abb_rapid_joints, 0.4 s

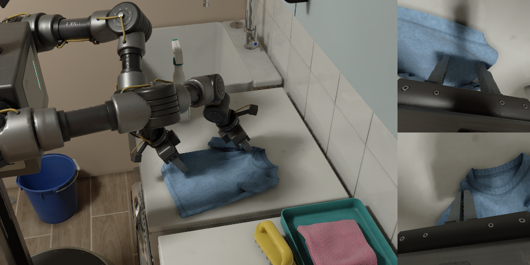R joints 93 -4 -118 56 -50 -6 -35, 726 -17 17, 48 8 -87, 16 -99 -1, 3. L joints 105 -20 -121 94 -69 -13 34, 508 -54 24, 48 8 -87, -17 99 0, 52. Torso joints 704. Base. Camera 389 -1177 995, 12 79 -61, 98 -18 -3
T_ROB_R: MoveAbsJ [92.8,-3.8,-117.8,55.8,-50.4,-6.1,-34.9], vmax, fine, tool0;
T_ROB_R: g_MoveTo 3.3;
T_ROB_L: MoveAbsJ [104.6,-19.7,-121.4,94.4,-68.9,-13.1,33.8], vmax, fine, tool0;
T_ROB_L: g_MoveTo 52.0;
Set_torso [703.9];
Set_base [0.0,0.0,0.0];

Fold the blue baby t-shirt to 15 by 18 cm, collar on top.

T_ROB_R: MoveAbsJ [92.4,-4.0,-118.0,55.1,-50.2,-5.7,-35.3], vmax, fine, tool0;
T_ROB_R: g_MoveTo 1.6;
T_ROB_L: MoveAbsJ [104.0,-19.8,-121.7,94.1,-68.7,-13.4,33.7], vmax, fine, tool0;
